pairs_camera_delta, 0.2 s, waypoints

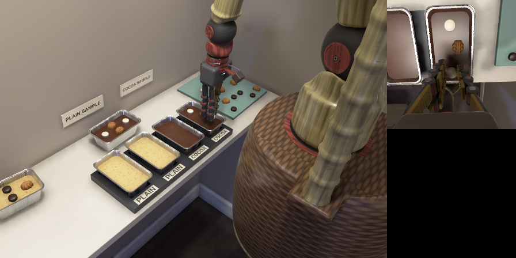R 55 -56 1175, -7 76 64, 63 -46 62, 20. Base. Camera 796, 7 -77 -64

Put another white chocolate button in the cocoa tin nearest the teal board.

position x=+0 y=+7 z=+5 grip=-2 | base forward=+0 left=+0 turn_left=+0.0
